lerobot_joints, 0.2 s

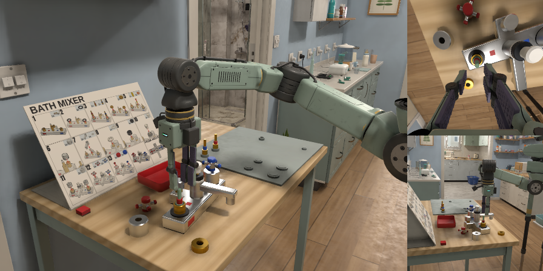R joints 32 106 -81 95 107 -97 -92, 719 153 131, 0 1 -100, -39 -92 0, 31. Torso joints 601. Base. Camera 404 788 495, 35 -87 -34, -93 -38 0
{"j1.pos": 32.4, "j2.pos": 105.6, "j3.pos": -80.9, "j4.pos": 94.7, "j5.pos": 106.7, "j6.pos": -97.2, "j7.pos": -92.4, "grip.pos": 26, "t1.pos": 600.6, "forward.pos": 0.0, "left.pos": 0.0, "turn_left.pos": 0.0}

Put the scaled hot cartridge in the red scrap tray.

{"j1.pos": 32.5, "j2.pos": 105.4, "j3.pos": -81.6, "j4.pos": 93.3, "j5.pos": 105.8, "j6.pos": -97.3, "j7.pos": -91.5, "grip.pos": 26, "t1.pos": 600.6, "forward.pos": 0.0, "left.pos": 0.0, "turn_left.pos": 0.0}
